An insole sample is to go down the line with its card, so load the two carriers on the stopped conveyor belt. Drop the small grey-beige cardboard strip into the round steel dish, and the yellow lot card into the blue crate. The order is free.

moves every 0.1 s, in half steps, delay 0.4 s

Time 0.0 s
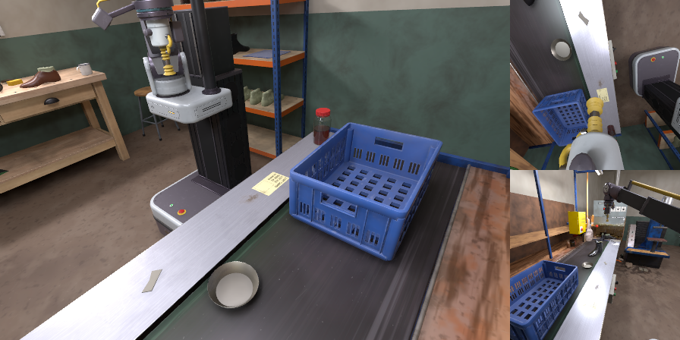C533 R456530387500600500423500564040e448490409

hold
R495512495
R489532487
R481558477
R475578467
R472592462
R469598459
R467600459
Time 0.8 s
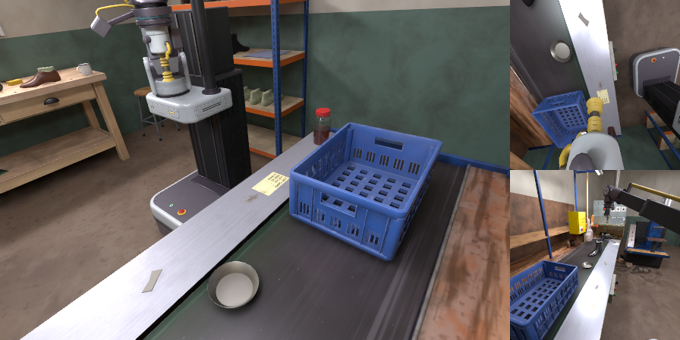C533 R454535385500600500423500564040e446496407

R470600457
R470600457
R468600457
R468600457
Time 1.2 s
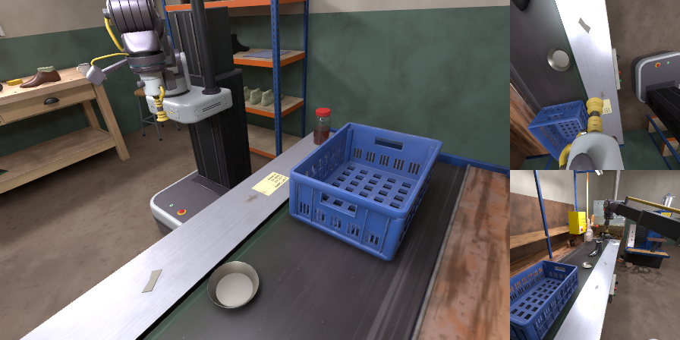C533 R447555377500600500423500564040e441513400

R470600457
R469600459
R469602459
R469600459
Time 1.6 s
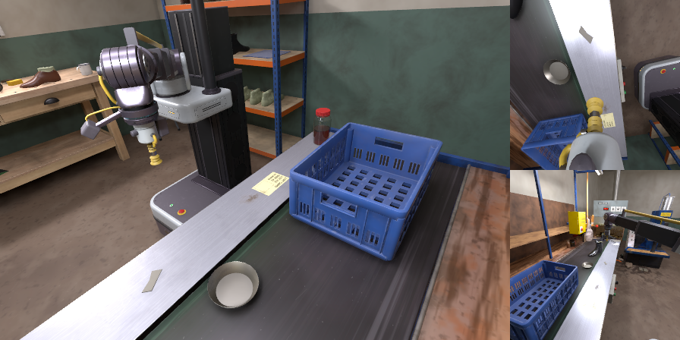C533 R441576368500600500423500564040e436531392

R468600457
R469600459
R471600460
R472600464
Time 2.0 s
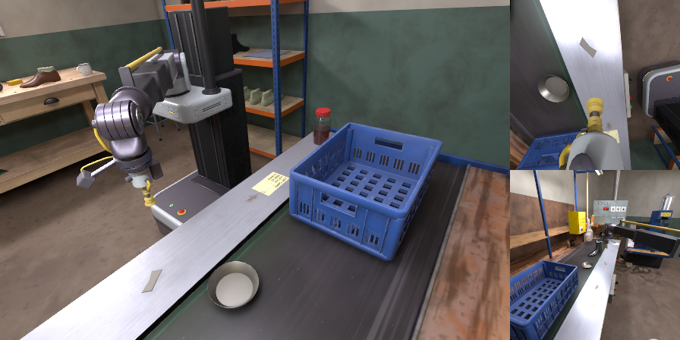C533 R435596360500600500423500564040e430549384

R475598467
R483584477
R491562487
R495538497
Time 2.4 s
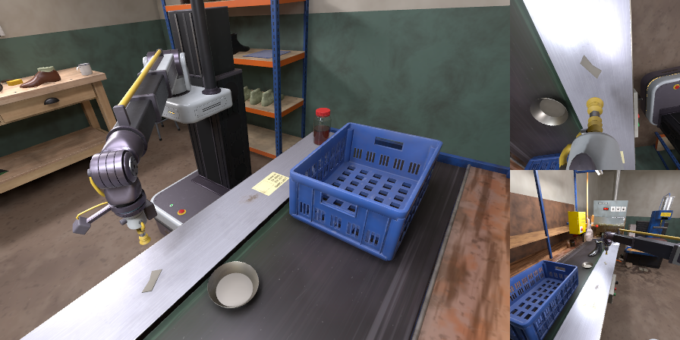C533 R429617352500600500423500564040e425567376

R498516500
hold
hold
hold
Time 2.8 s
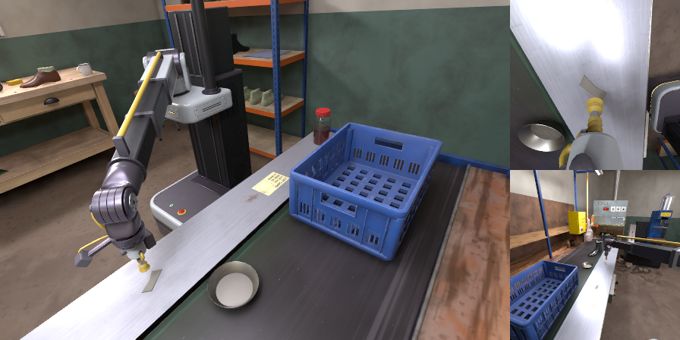C533 R426630348500600500423500564040e423579373

R504516501
R506532500
R506542500
R504538501
R502530500
R502524500
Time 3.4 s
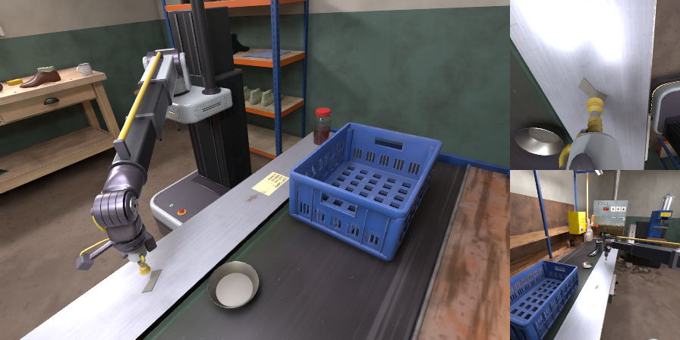C533 R427633348500600500423500564040e423582373

R500514500
hold
hold
R500500500500500500460
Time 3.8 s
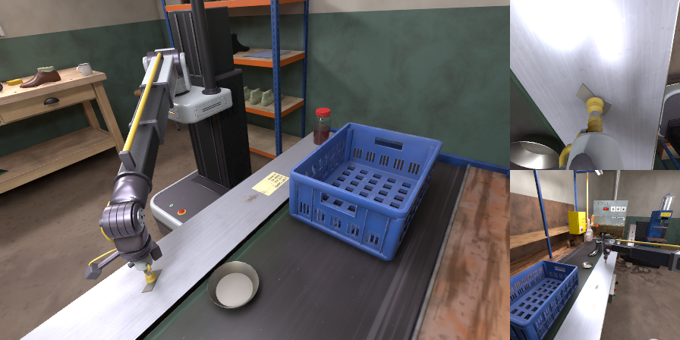C533 R427640348500600500423500564040e424588373

hold
hold
hold
hold
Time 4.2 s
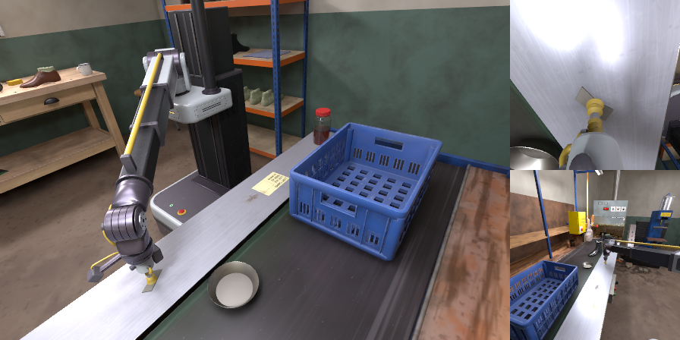C533 R427641348500600500423500564040e424589373

hold
hold
hold
R500492500
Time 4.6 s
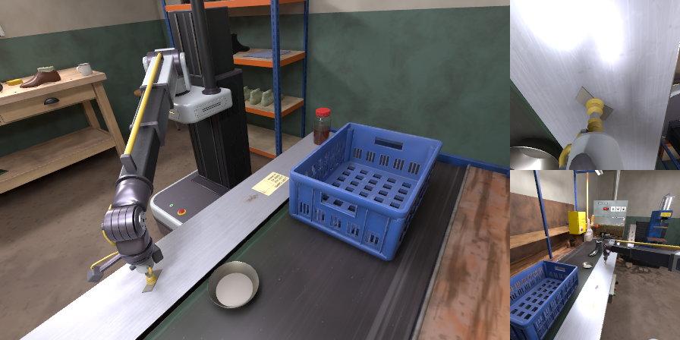C533 R427641348500600500423500564000e424589373

R500482500
R500464500
R500454500
R500452500
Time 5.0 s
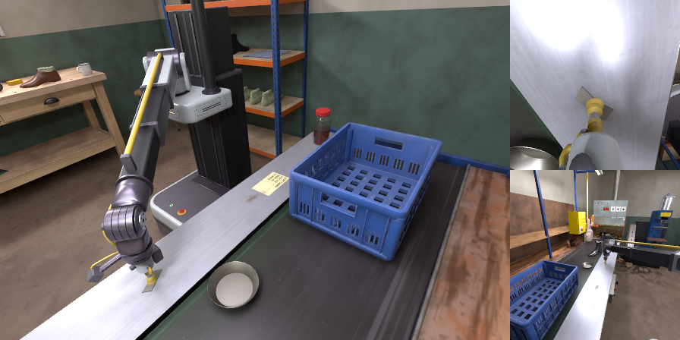C533 R427641348500600500423500564000e424588373

R500456500
R500474500
R500490500
hold
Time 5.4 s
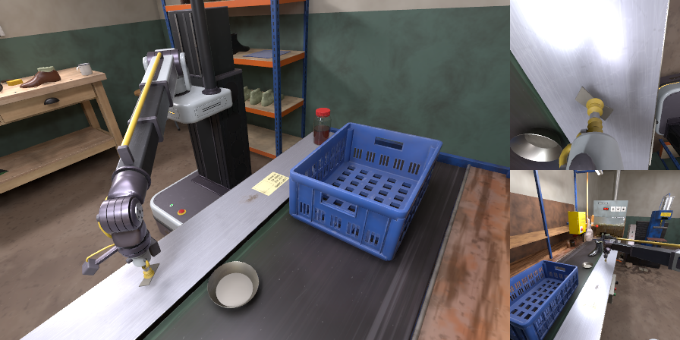C533 R427633348500600500423500564000e424581373

hold
R517490498
R540480496
R570480493
R593488491
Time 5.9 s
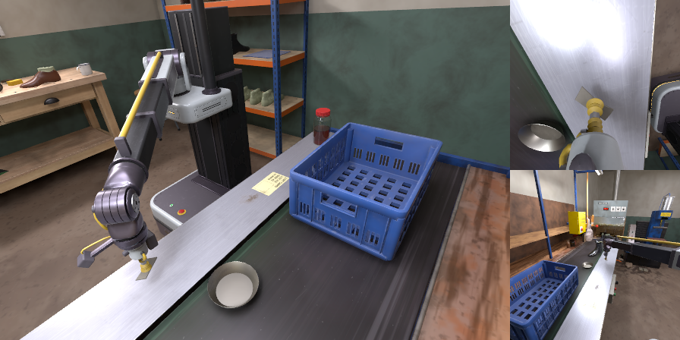C533 R427629348500600500423500564000e424578373

R608496488
R612498489
R616502488
R615506488
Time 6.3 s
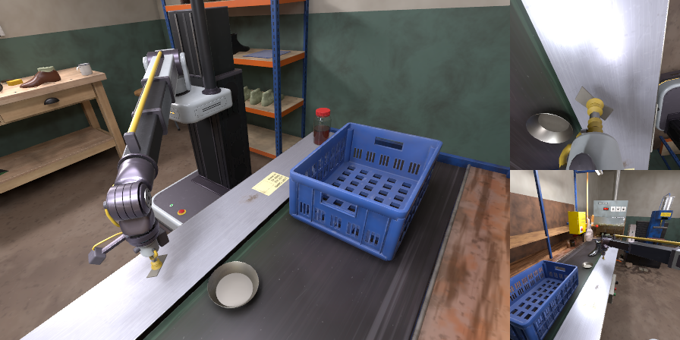C533 R440626347500600500423500564000e435575371

R608516488
R595524491
R567534494
R536536497
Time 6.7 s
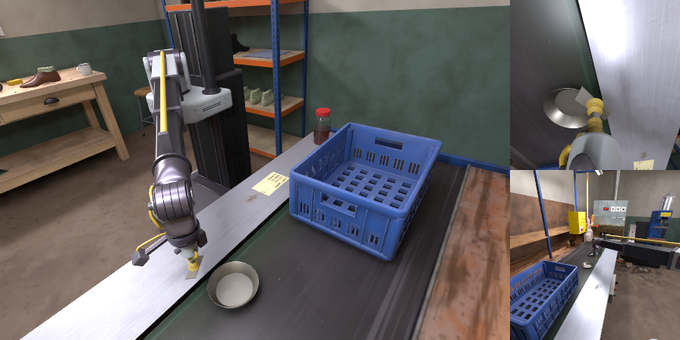C533 R463626344500600500423500564000e456576368

R513524499
hold
hold
hold
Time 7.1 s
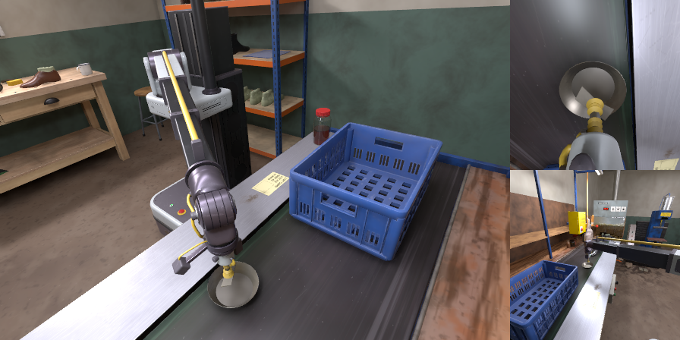C533 R477633343500600500423500564000e469581366

hold
R500516500
R500530502
R500542502
R500538500
R500530500
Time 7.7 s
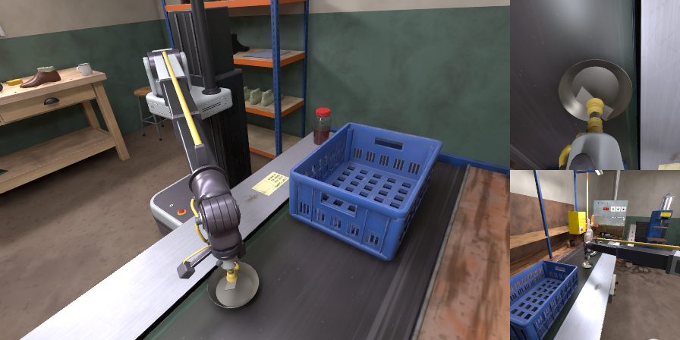C533 R478634343500600500423500564000e469583366

R500522500500500500530
hold
hold
hold
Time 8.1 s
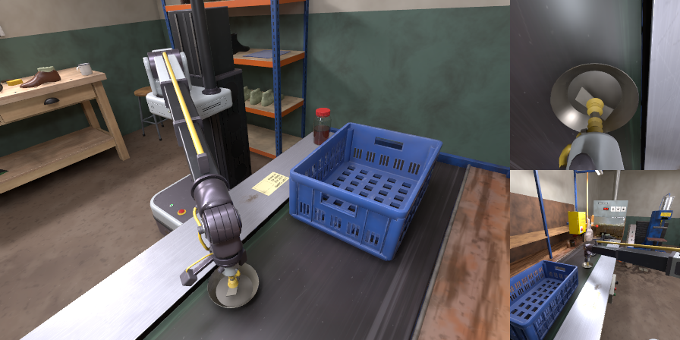C533 R478642343500600500423500564000e469590366

hold
hold
hold
hold
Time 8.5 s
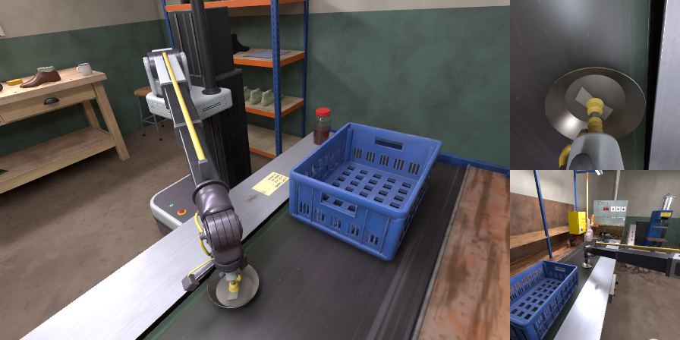C533 R478643343500600500423500564040e469591366

R500486500
R500468500
R499440504
R501420511
R508406527
R513408547
R519422573
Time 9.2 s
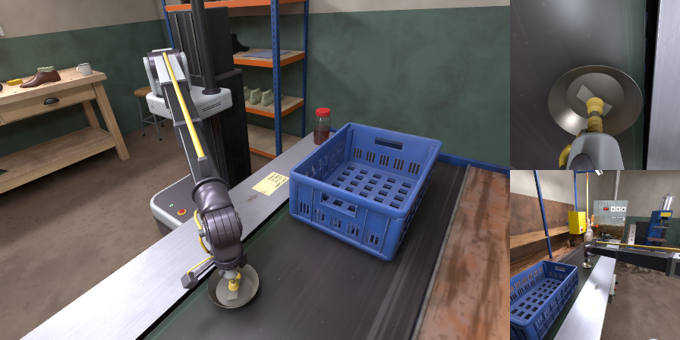C533 R478639343500600500423500564040e469586366

R524444593
R527468606
R526486608
R528494610
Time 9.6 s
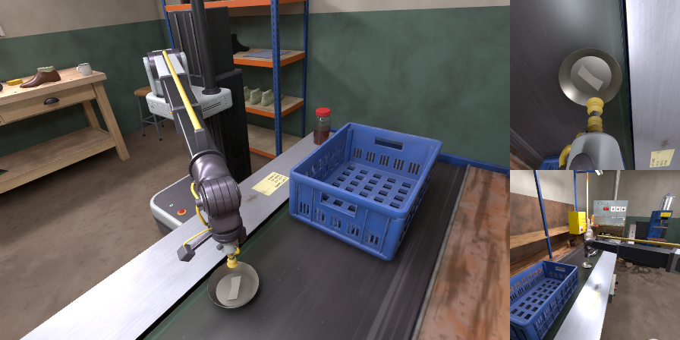C533 R480622350500600500423500564040e471570375

R529496613
R529498613
R529498613
R528496610
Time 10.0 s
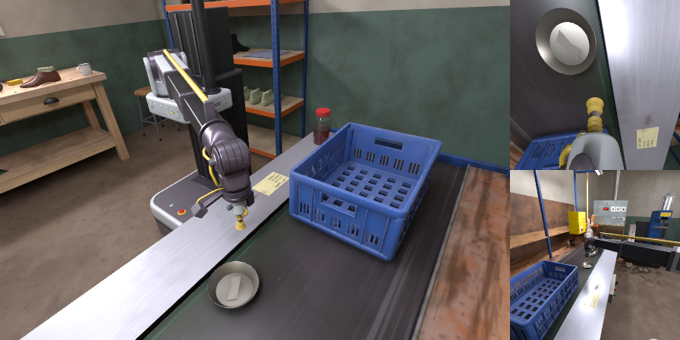C533 R485615371500600500423500564040e475566396

R528496610
R528496610
R529498613
R529498613
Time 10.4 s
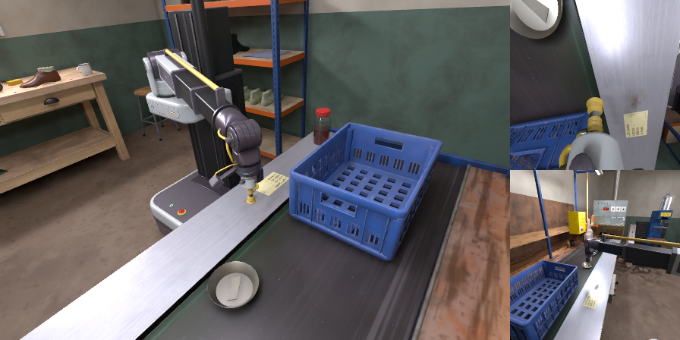C533 R491615393500600500423500564040e480565418

R528502610
R528514608
R526530601
R520552583
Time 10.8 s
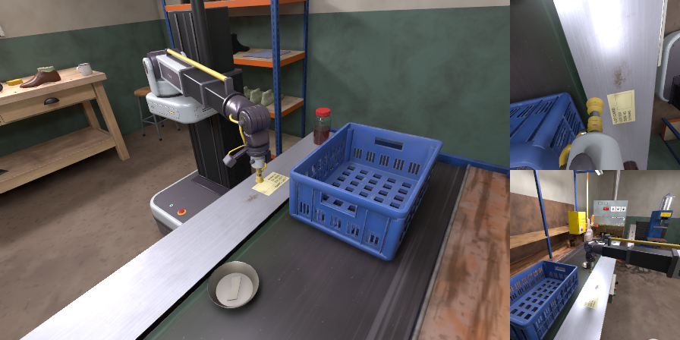C533 R497614416500600500423500564040e484565439

R516568560
R508568533
R503552513
R500530502
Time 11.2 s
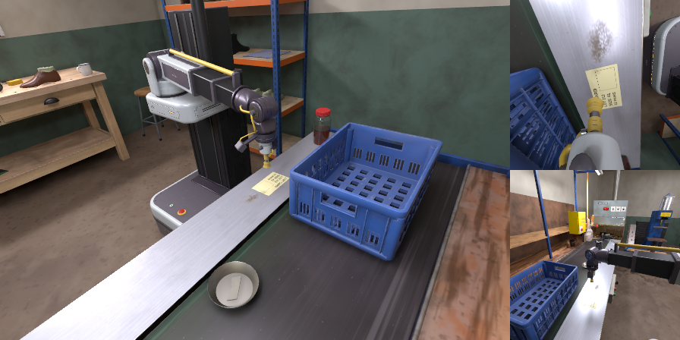C533 R503618437500600500423500564040e487569458

hold
hold
hold
hold
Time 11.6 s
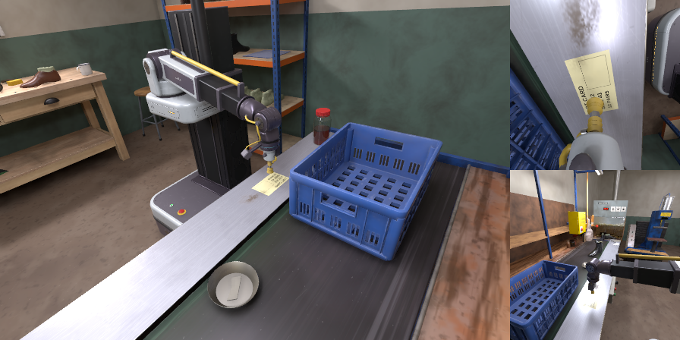C533 R504631443500600500423500564040e488579462

R500516502
R501534502
R501542502
R500540500
R500532500
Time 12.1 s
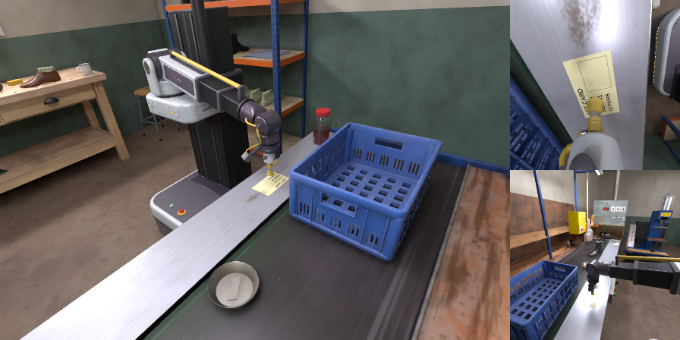C533 R504631443500600500423500564040e488580462

R500524500
R500512500
hold
hold
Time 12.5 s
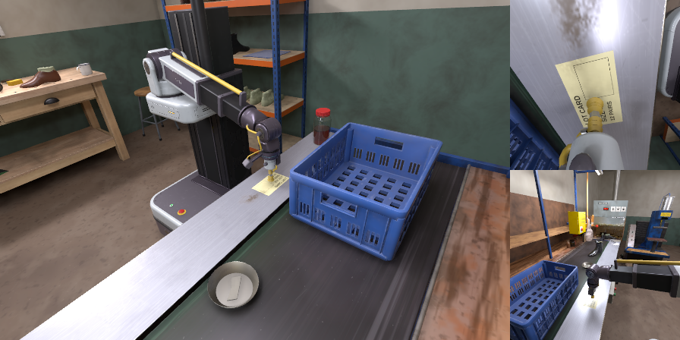C533 R505639443500600500423500564040e488586462

R500502500500500500460
hold
hold
hold
hold
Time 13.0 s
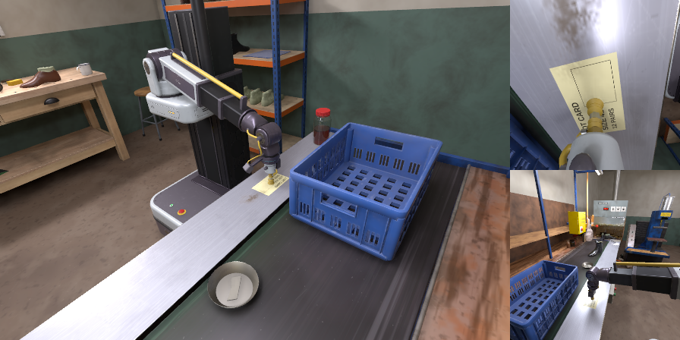C533 R505642443500600500423500564040e489588462

hold
hold
hold
R500492500
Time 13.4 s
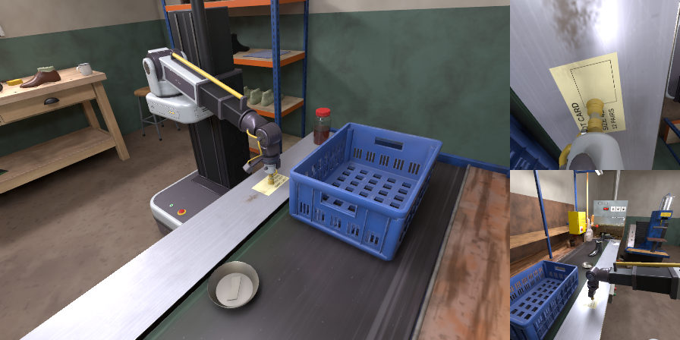C533 R505642443500600500423500564000e489588462

R500480500
R500464500
R500454500
R500452500
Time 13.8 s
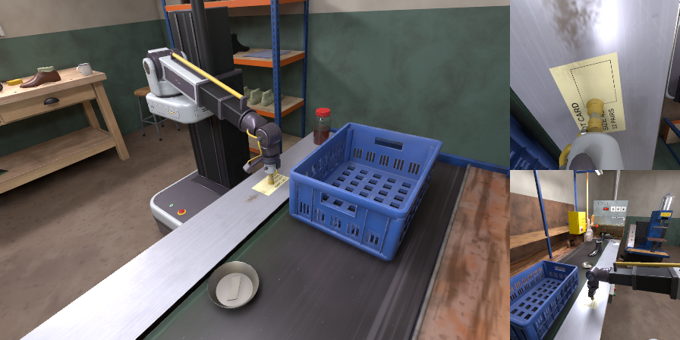C533 R505642443500600500423500564000e489588462

R498458501
R500472500
hold
hold
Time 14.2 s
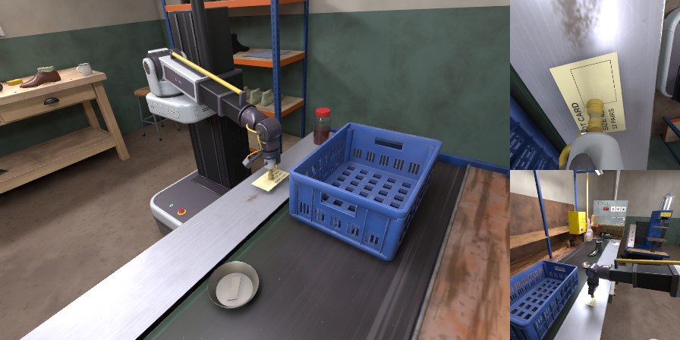C533 R505634443500600500423500564000e488581462

hold
hold
R500478500
R500452500
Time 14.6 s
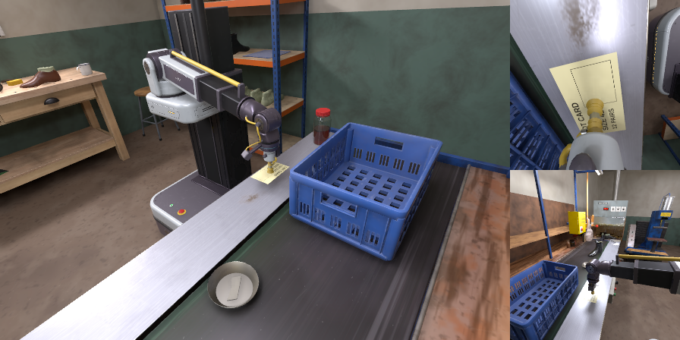C533 R505630443500600500423500564000e488578462

R500420500
R500402500
R507390498
R518390492
R544402480
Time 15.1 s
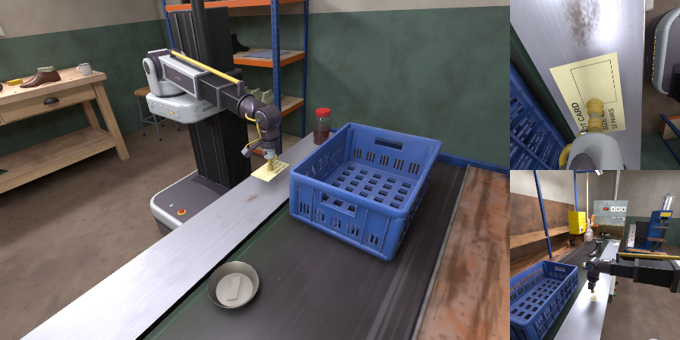C533 R505623443500600500423500564000e488570462

R567420472
R588450462
R600474457
R606494455
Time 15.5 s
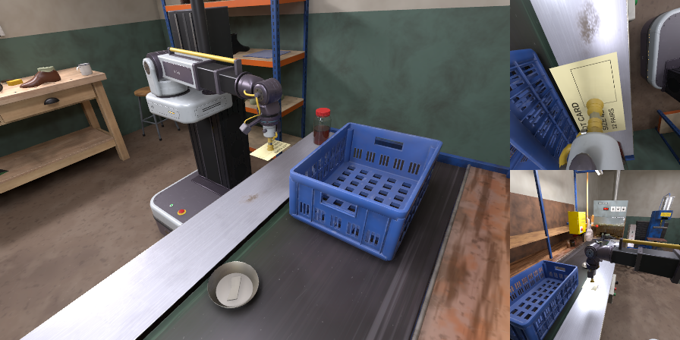C533 R507602442500600500423500564000e492552460

R607502453
R606506455
R606506455
R606506455
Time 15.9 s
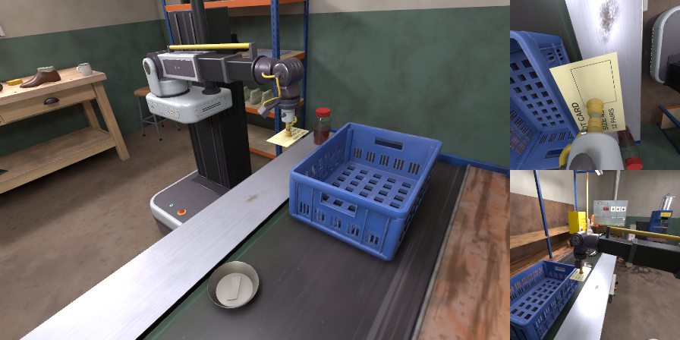C533 R525592434500600500423500564000e511546451

R606506455
R607508453
R606510455
R602524456
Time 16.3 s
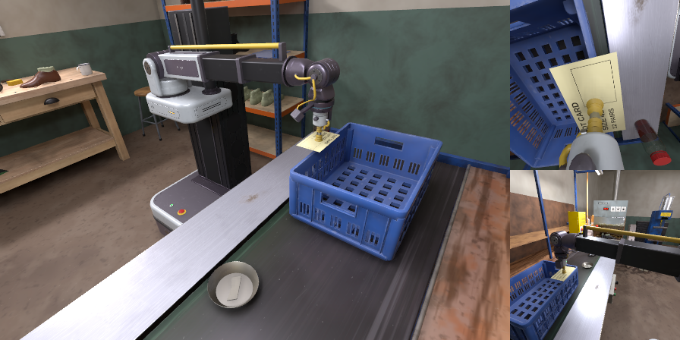C533 R547594425500600500423500564000e531547441

R595540460
R579566464
R562588474
R537602485
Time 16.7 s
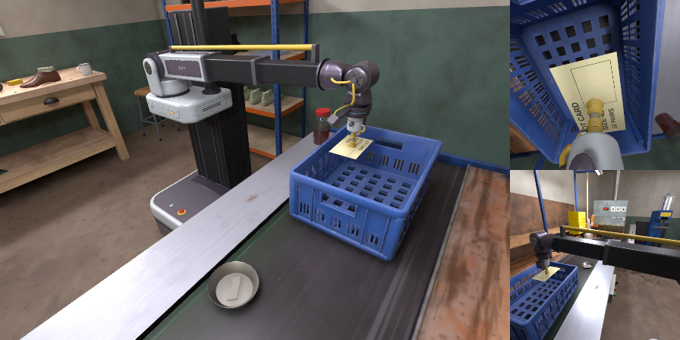C533 R568596415500600500423500564000e552549431

R518610492
R505614497
R502610500
R500594500
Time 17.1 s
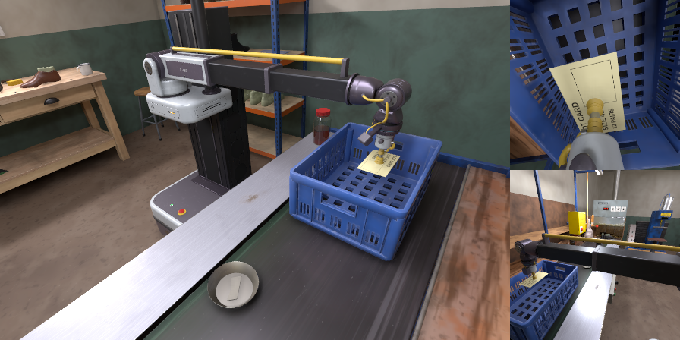C533 R583610409500600500423500564000e565563424

R500574500
R500550500
R500532502500500500530
R500514500
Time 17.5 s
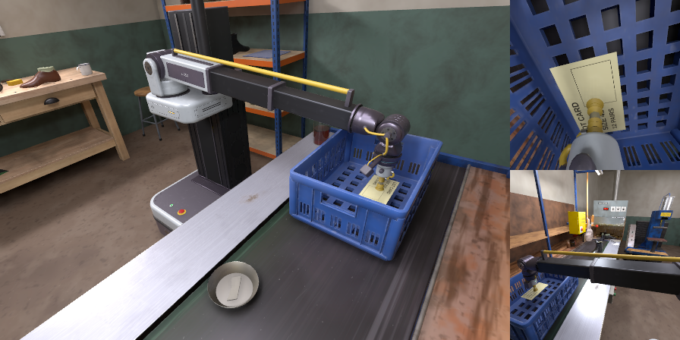C533 R585632408500600500423500564000e566583424

hold
hold
hold
hold
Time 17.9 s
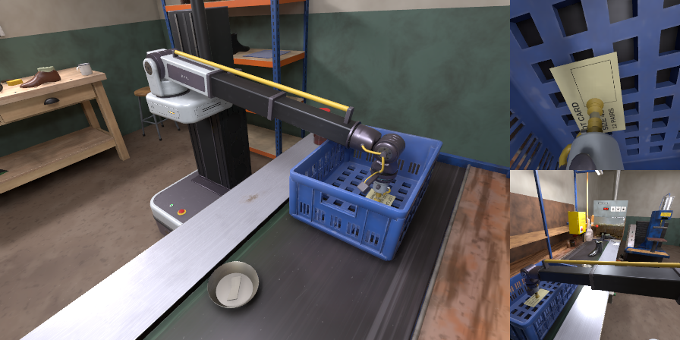C533 R585642408500600500423500564000e566590424

hold
hold
hold
hold
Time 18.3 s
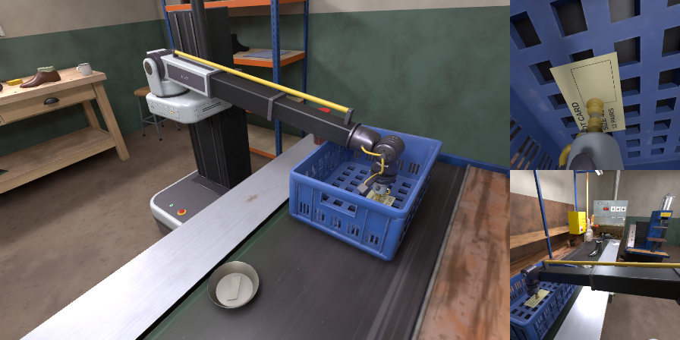C533 R585642408500600500423500564000e566590424

R500488502
R500472502
R500446500
R500428500
R498410500
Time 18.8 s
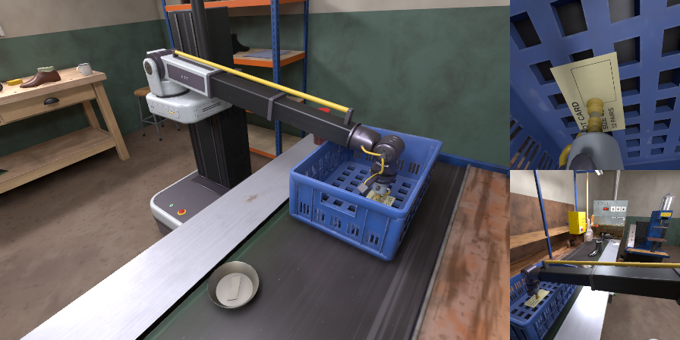C533 R585642408500600500423500564040e566589424

R498400500
R500392500
R500392500
R500394500
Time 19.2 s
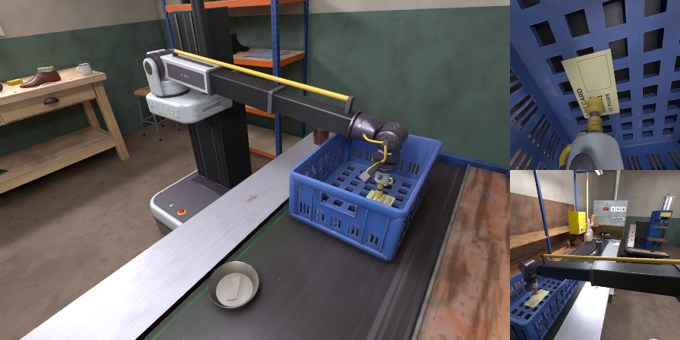C533 R585628408500600500423500564040e566578424

R500396500
R500400500
R500408500
R500426500
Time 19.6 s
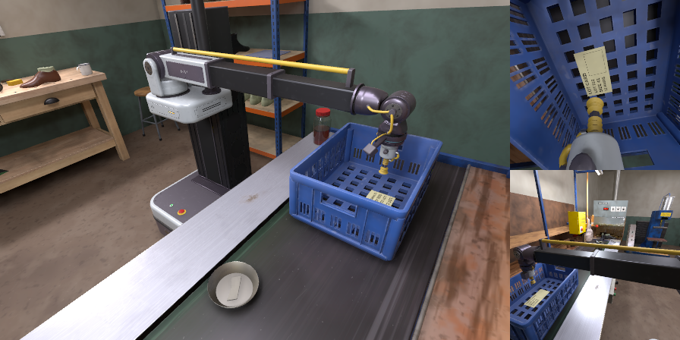C533 R585607408500600500423500564040e565558424

R500448500
R500474500
hold
hold
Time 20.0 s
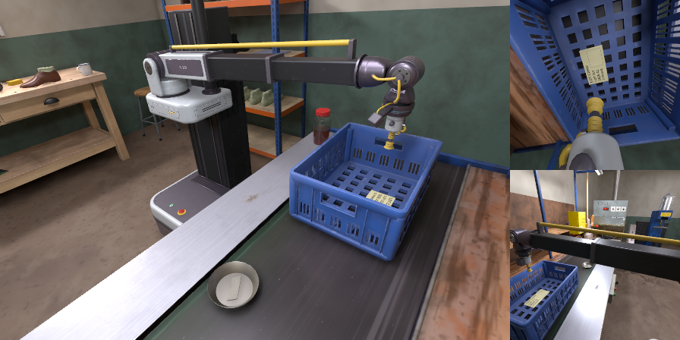C533 R585588408500600500423500564040e565541424

hold
hold
hold
hold
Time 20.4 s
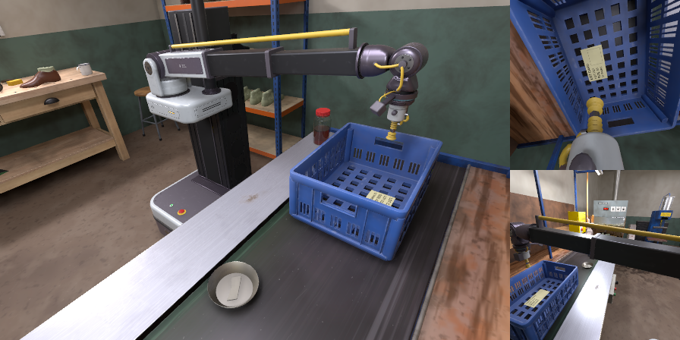C533 R585585408500600500423500564040e566539424

hold
hold
hold
hold
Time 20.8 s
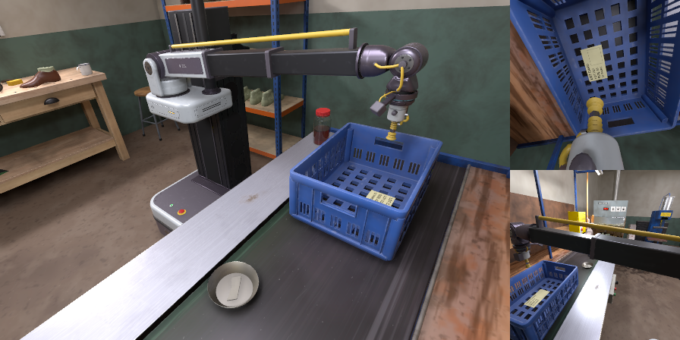C533 R585585408500600500423500564040e566539424

hold
hold
hold
hold
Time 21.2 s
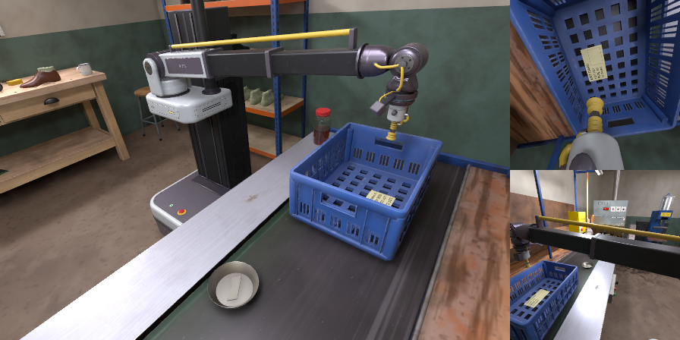C533 R585585408500600500423500564040e566539424

done
